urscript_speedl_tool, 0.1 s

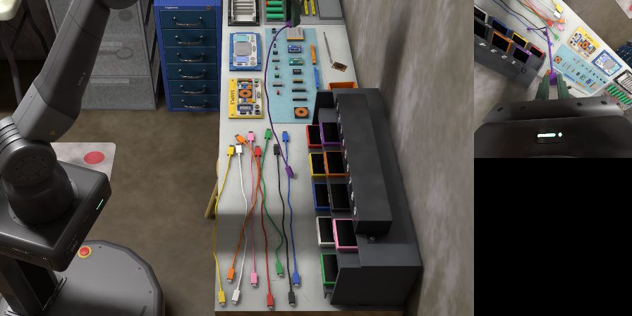R 127 780 1090, 8 100 2, -64 4 77, 15. Camera 1158, 0 76 65, 100 0 0

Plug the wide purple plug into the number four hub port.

speedl(in_tool([0.110, -0.217, -0.010, 0.01, 0.11, 0.50]), a=5)
rq_move(254)
